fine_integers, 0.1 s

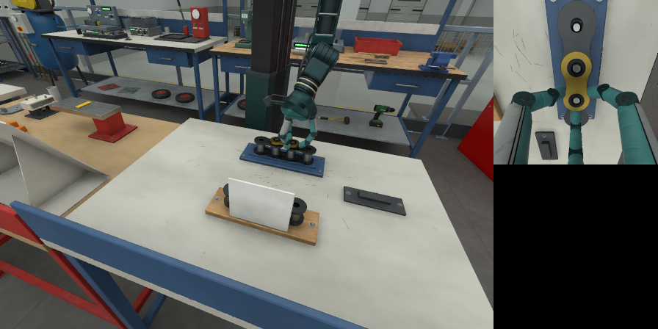R 138 -341 77, 0 0 -100, 31 95 0, 36, tips 0 -26 152, 24 14 152, -22 12 151. Base. Camera 313 -929 441, -40 69 -61, 86 51 2
13849,-34136,7714,-4976,-30995,-41,3581,0,-2582,15163,2416,1395,15155,-2156,1245,15122,0,0,0

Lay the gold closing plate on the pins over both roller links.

13847,-34142,7960,-4974,-30983,-39,3700,0,-2690,15175,2529,1452,15159,-2265,1300,15124,0,0,2
